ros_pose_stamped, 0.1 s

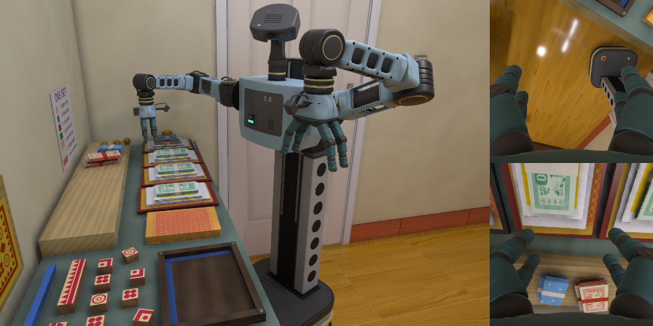R 343 -440 79, -1 0 -100, 35 94 0, 86, tips 19 -51 131, 19 51 131, -19 51 131, -19 -51 131. L 367 434 235, 0 0 -100, 0 -100 0, 112, tips 19 66 131, 19 -66 131, -19 -66 131, -19 66 131. Base. Camera 933 882 472, -60 -72 -34, -77 64 1
right_pose: {position: {x: 0.3428, y: -0.4401, z: 0.0795}, orientation: {x: -0.177, y: -0.984, z: -0.001, w: 0.003}}
right_gripper: {position: 0.0857}
right_thumb: {thumb_x: 0.0186, thumb_y: -0.0509, thumb_z: 0.1312}
right_index: {index_x: 0.0186, index_y: 0.0510, index_z: 0.1313}
right_middle: {middle_x: -0.0186, middle_y: 0.0505, middle_z: 0.1309}
right_ring: {ring_x: -0.0186, ring_y: -0.0509, ring_z: 0.1313}
left_pose: {position: {x: 0.3675, y: 0.4341, z: 0.2353}, orientation: {x: 1.000, y: 0.000, z: 0.000, w: 0.000}}
left_gripper: {position: 0.1117}
left_thumb: {thumb_x: 0.0186, thumb_y: 0.0661, thumb_z: 0.1310}
left_index: {index_x: 0.0186, index_y: -0.0661, index_z: 0.1310}
left_middle: {middle_x: -0.0186, middle_y: -0.0661, middle_z: 0.1310}
left_ring: {ring_x: -0.0186, ring_y: 0.0661, ring_z: 0.1310}
base: {forward: 0.0000, left: 0.0000, turn_left: 0.000}

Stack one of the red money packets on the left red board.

right_pose: {position: {x: 0.4122, y: -0.4421, z: 0.0788}, orientation: {x: -0.142, y: -0.990, z: 0.000, w: -0.001}}
right_gripper: {position: 0.0866}
right_thumb: {thumb_x: 0.0186, thumb_y: -0.0515, thumb_z: 0.1312}
right_index: {index_x: 0.0186, index_y: 0.0515, index_z: 0.1312}
right_middle: {middle_x: -0.0186, middle_y: 0.0506, middle_z: 0.1308}
right_ring: {ring_x: -0.0186, ring_y: -0.0513, ring_z: 0.1313}
left_pose: {position: {x: 0.3674, y: 0.4343, z: 0.2353}, orientation: {x: 1.000, y: 0.000, z: 0.000, w: 0.001}}
base: {forward: 0.0001, left: 0.0002, turn_left: 0.000}
